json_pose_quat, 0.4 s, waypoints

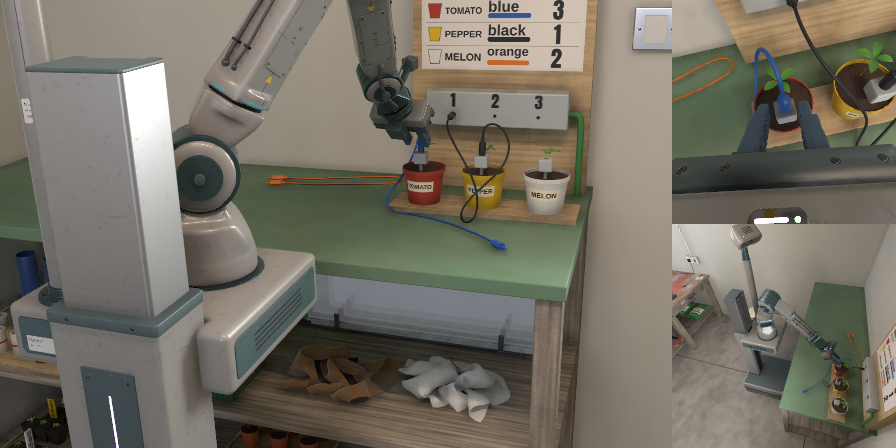R 609 -174 155, 73 -10 -67, -15 -99 -1, 30. Base. Camera -915 -595 540, 88 35 -33, 35 -93 -4
{"arm": {"position": [0.609, -0.174, 0.155], "rotation": [0.026, 0.911, -0.071, 0.405], "gripper": 0.030}, "base": [0.000, 0.000, 0.000]}

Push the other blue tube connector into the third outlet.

{"arm": {"position": [0.531, -0.175, 0.191], "rotation": [-0.007, 0.911, -0.278, 0.305]}}
